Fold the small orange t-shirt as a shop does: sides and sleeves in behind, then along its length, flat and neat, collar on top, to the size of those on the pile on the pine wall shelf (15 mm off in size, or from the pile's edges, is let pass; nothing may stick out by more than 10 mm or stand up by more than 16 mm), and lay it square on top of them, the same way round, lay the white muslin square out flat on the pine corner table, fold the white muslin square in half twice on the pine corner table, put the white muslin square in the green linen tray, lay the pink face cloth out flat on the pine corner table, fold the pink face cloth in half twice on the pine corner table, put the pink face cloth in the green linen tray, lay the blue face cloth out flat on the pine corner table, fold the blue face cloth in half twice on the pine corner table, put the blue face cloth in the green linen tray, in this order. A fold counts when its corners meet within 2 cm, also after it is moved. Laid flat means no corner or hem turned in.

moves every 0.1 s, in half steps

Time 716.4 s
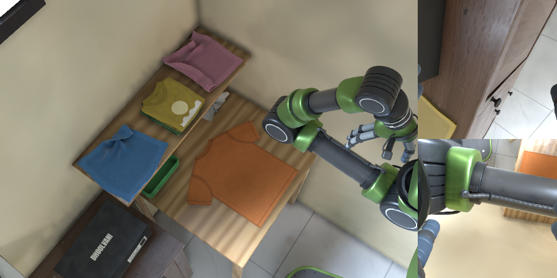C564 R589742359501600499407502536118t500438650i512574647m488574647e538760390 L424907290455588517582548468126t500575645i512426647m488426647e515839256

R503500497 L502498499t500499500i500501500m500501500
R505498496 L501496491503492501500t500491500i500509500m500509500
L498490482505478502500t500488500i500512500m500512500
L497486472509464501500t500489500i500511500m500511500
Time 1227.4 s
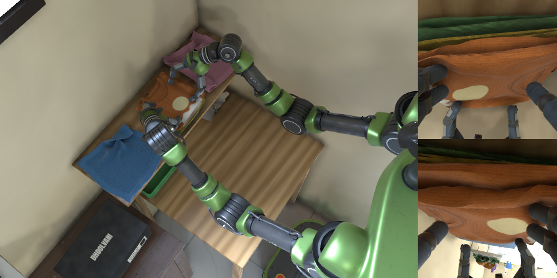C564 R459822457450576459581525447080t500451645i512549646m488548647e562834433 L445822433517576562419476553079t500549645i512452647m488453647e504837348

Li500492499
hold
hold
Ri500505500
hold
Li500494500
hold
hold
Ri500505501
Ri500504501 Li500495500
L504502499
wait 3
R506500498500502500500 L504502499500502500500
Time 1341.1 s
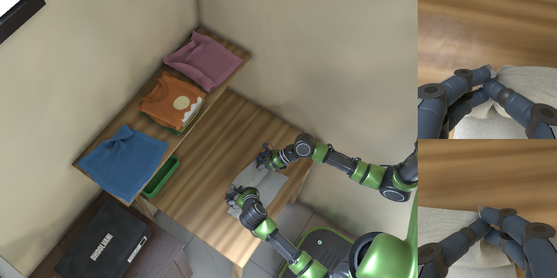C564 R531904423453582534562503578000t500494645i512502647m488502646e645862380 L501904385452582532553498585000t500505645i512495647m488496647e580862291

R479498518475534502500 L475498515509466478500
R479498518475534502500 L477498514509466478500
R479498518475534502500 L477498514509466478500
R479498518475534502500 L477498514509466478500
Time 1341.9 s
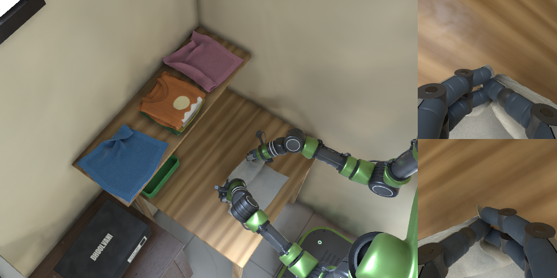C564 R524904428464589526585521548000t500494645i512502647m488502646e637861384 L494905390463590525517480597000t500505645i512495647m488496646e573861298

hold
L498498501
hold
hold
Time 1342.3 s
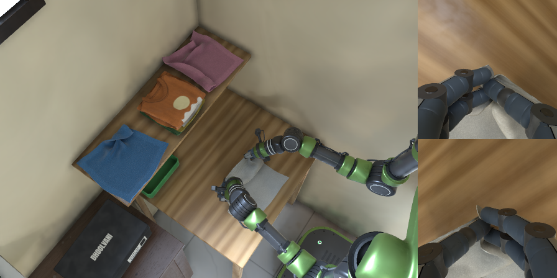C564 R522904429465590525588523542000t500494645i512502647m488502646e635861385 L493904390465590525510477597000t500505645i512495647m488496646e572861299

hold
R492506507496500493500 L489506506496500493500
R480512517492500488500 L477514514492500488500
R470518525488500483500 L467518522488500483500
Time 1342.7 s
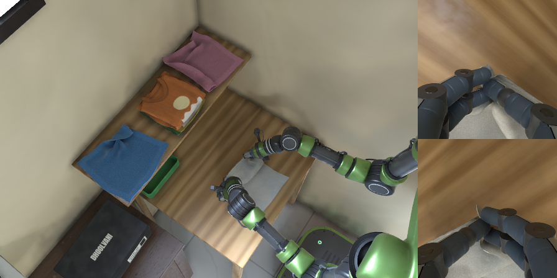C564 R521905430467592523589521541000t500494645i512502647m488502646e633861386 L492905391468592523510479597000t500505645i512495647m488497646e570861301

R465520527487500481500 L463522523487500481500
R465522527487500481500 L463522523487500481500
R468522524488500483500 L467522522488500483500
R472522522489500485500 L468522519489500485500
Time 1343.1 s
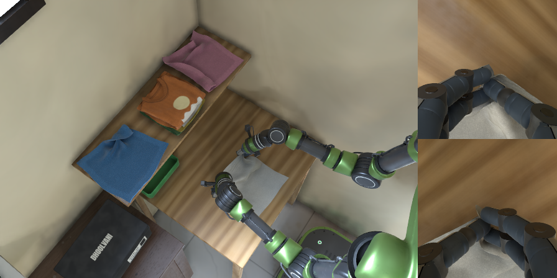C564 R516909434476596517590515540000t500494645i512502647m488502646e622859392 L486909395477596517508485598000t500505645i512495647m488497646e561858309

R473522520489500487500 L472522518489498487500
R475522519492502488500 L474524517490498489500
R477524518492502488500 L476526517492500488500
R479526518492500490500 L476526517492500488500
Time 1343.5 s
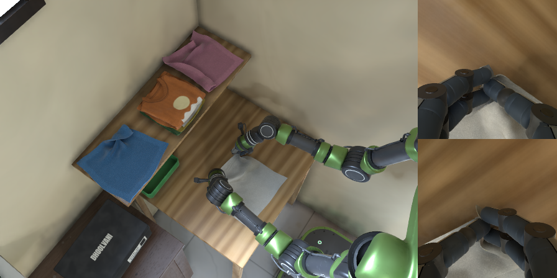C564 R512913437483598511591511539000t500494645i512502647m488502646e613855397 L482913398484598511507490599000t500505645i512496647m488497646e553855315

R480524515492500490500 L477524514492500490500
R485518511 L484516510
hold
R499502503
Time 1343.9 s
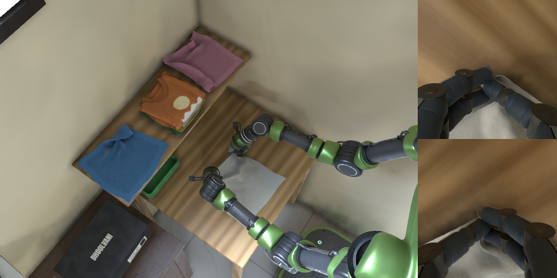C564 R509917439488599508592508539000t500494645i512502647m488502646e608853400 L479917400488599508506493600000t500505645i512496647m488497646e548852320

hold
hold
hold
hold
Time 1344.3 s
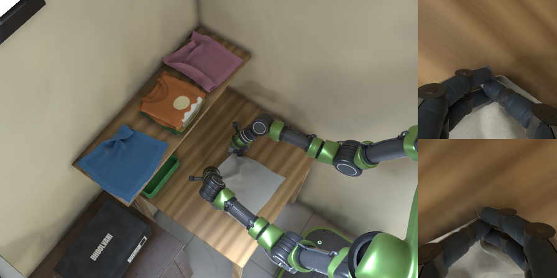C564 R509917439488599508592508539000t500494645i512502647m488502646e607852401 L479917400488599508506493600000t500505645i512496647m488497646e548852320

hold
R514490491504502505500 L512488492504502505500
R526480483508506510500 L523478486508504510500
R536472475511508513500 L532470481511506515500
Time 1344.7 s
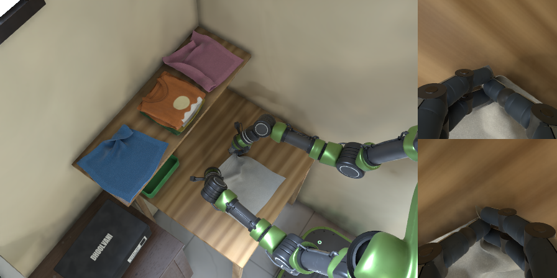C564 R510915438485598510592510538000t500494645i512502647m488502646e610854399 L480915399486598510508491599000t500505645i512496647m488497646e550853318

R540466474514508516500 L537466477514508516500
R542464473515508518500 L538466474514508516500
R541466471515506518500 L538468474514508516500
R540468469515506518500 L537468473513506519500
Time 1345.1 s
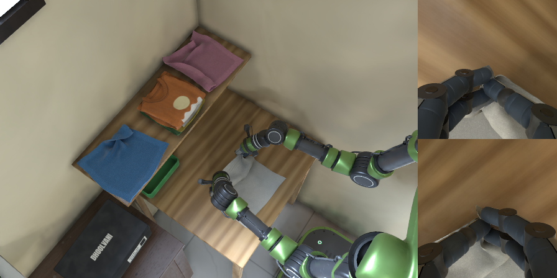C564 R516910434476595518592516535000t500494645i512502647m488502646e621858392 L485910396478596518513484598000t500505645i512496647m488497646e558857311

R542470469515504518500 L540470469515504518500
R543470466515502518500 L543470466515502520500
R545472466515502520500 L545470464515500520500
R545474464517500520500 L545474464515500520500
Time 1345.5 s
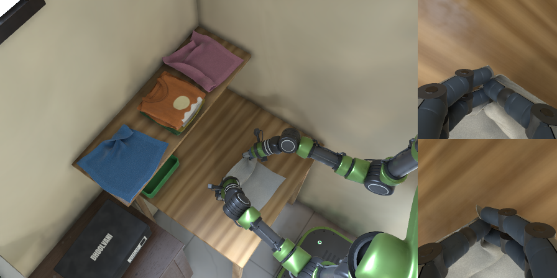C564 R522905429467591526591523535000t500495645i512502647m488502646e634861386 L492906391468591526516478596000t500505645i512496647m488496646e568861301

R545482466517500520500 L543480464515500520500
R543490466517498520500 L541492465516500522500
R542502467518498521500 L539502466516502522500
R540510468520498521500 L538510468516502522500
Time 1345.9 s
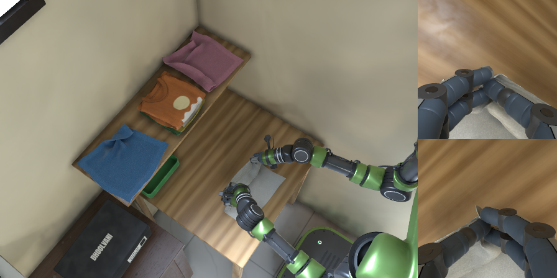C564 R529904424457584534588529539000t500495645i512502647m488502646e646862380 L498904386458584534520472594000t500504645i512496647m488496647e579862292

R538518470520498521500 L538516468516504522500
R537522473520498521500 L537522471517504524500
R537524471519496519500 L537524471517504524500
R535526473519496519500 L535526471515502525500
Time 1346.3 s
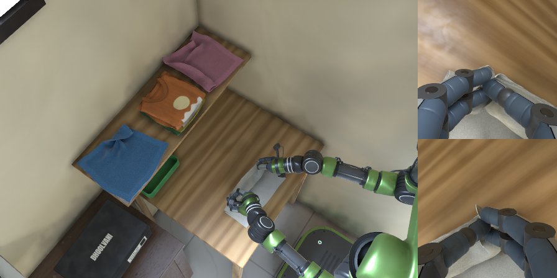C564 R534907420448575541583534544000t500495645i512502647m488502646e657861376 L503907382449575542526467591000t500504645i512496647m488496647e587861283

R533526474521496518500 L533528472514502523500
R531528475521498518500 L531528473514502523500
R532530476521498518500 L529530473512504523500
R530528477518496517500 L528528476512504521500
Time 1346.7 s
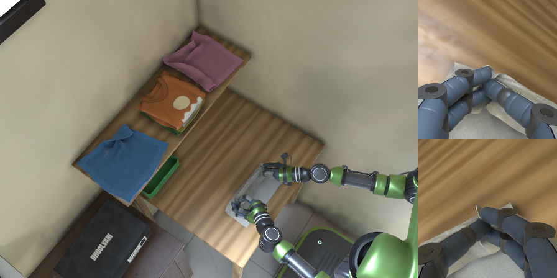C564 R538911416440564548579537549000t500495645i512502647m488502646e665859375 L508912378441565548532464588000t500504645i512496646m488496647e593860277

R528526482517498513500 L526526476511504520500
R526524483517498511500 L523522480510502518500
R523520486516498509500 L521520480508502516500
R523518486513498508500 L518516483505502515500
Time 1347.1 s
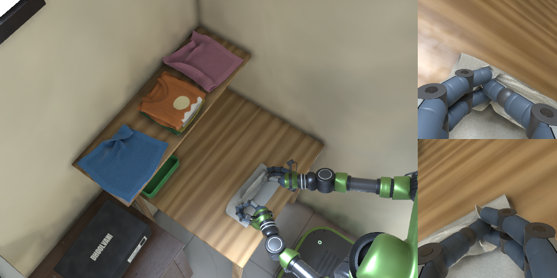C564 R542915413436556552576537554000t500495645i512501646m488502646e669858375 L511915375436557552536463585000t500504645i512496646m488496647e596859274

R520514489511498509500 L516514484505502513500
R517512488511498507500 L516512486505502513500
R515512489511498507500 L516514486504502511500
R514508491 L513510489503502509500
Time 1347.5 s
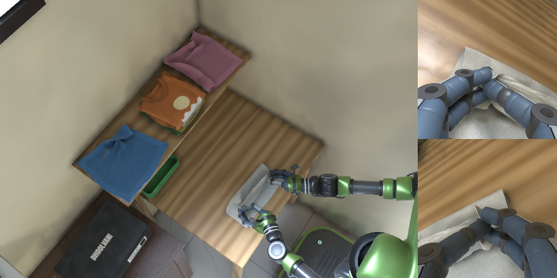C564 R544917411433551554574537557000t500495645i512501646m488502646e670858375 L514917373433551554540463584000t500504645i512496646m488496647e597858272

hold
hold
Li500525486
hold
hold
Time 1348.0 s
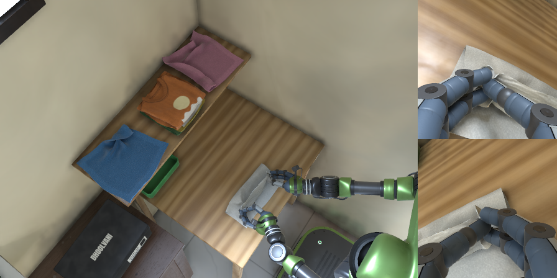C564 R545918411432550554573537557000t500495645i512501646m488502646e671857375 L514918373433550555541464584000t500504645i512496646m488496647e598858272

R501490502497498497500 L502488499499498496500
R499480503496498493500 L503478501495498491500
R500470506492498490500 L505470502492496488500
R500464506492496488500 L505466502490496489500
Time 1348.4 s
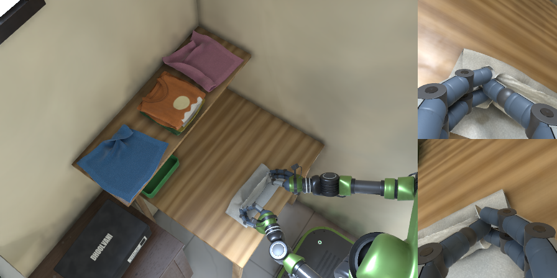C564 R545915411433553552574536557000t500495645i512501646m488502646e672857375 L515915373434553553539464585000t500504645i512496646m488496647e598857271

R501462508492496488500 L505464502489496487500
R501462510489496487500 L505460502489496487500
R499458511488496483500 L507456502489494485500
R501456510487496481500 L507452502488494483500
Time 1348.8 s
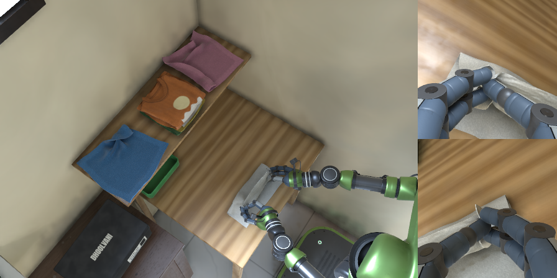C564 R545909412435560547574535558000t500495645i512501646m488501646e673857372 L516910373437561548535467588000t500504645i512496646m488496647e599857269

R503452509487496479500 L507448502487494481500
R507450508486496477500 L509446501485496482500
R510448505486496477500 L509446497485496482500
R513446500488498477500 L513444494485498482500
